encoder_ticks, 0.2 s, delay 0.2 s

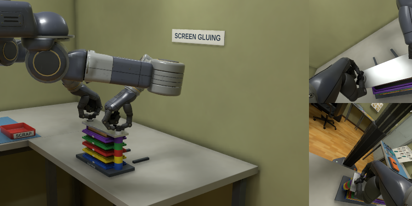R joints 29 82 -91 86 117 -100 -107, 362 -95 147, 0 0 -100, -98 22 0, 9, tips 18 30 107, 18 64 108, 6 44 75, -10 40 66, -21 40 59. L joints 28 84 -101 131 45 -102 115, 363 95 149, 0 0 -100, -97 -24 0, 9, tips 17 -30 106, 18 -64 108, 7 -44 74, -10 -40 66, -22 -39 59. Torso joints 583. Base. Camera -307 -1133 500, 61 77 -20, 79 -62 2
2372,2982,1009,3030,3384,908,834,9,18,30,107,18,64,108,6,44,75,-10,40,66,-21,40,59,2369,3007,896,3533,2559,886,3358,9,17,-30,106,18,-64,108,7,-44,74,-10,-40,66,-22,-39,59,583,0,0,2048

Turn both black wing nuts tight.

2371,2980,1008,3026,3382,908,832,8,18,29,106,18,59,107,6,43,74,-10,40,66,-22,40,59,2369,3005,893,3530,2556,889,3357,6,18,-31,105,19,-56,106,7,-44,74,-10,-40,66,-21,-39,59,582,0,0,2048
